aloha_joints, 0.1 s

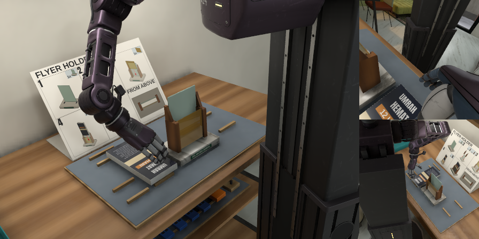R joints 50 51 -108 96 90 -63 -84, 220 -232 112, -18 -36 -92, -70 70 -14, 81, tips 12 -10 103, 18 90 104, 3 90 105, -11 90 102, -23 86 87. Torso joints 925. Base. Camera 359 548 634, -25 -84 -49, -94 33 -8
[0.873, 0.892, -1.882, 1.681, 1.567, -1.098, -1.468, 1.00, 0.012, -0.010, 0.103, 0.018, 0.090, 0.104, 0.003, 0.090, 0.105, -0.011, 0.090, 0.102, -0.023, 0.086, 0.087, 0.925, 0.000, 0.000, 0.000]

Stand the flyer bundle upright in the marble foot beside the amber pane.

[0.860, 0.825, -1.912, 1.622, 1.555, -1.177, -1.711, 1.00, 0.012, -0.011, 0.104, 0.018, 0.090, 0.104, 0.003, 0.090, 0.105, -0.011, 0.090, 0.102, -0.024, 0.088, 0.085, 0.925, 0.000, 0.000, 0.000]
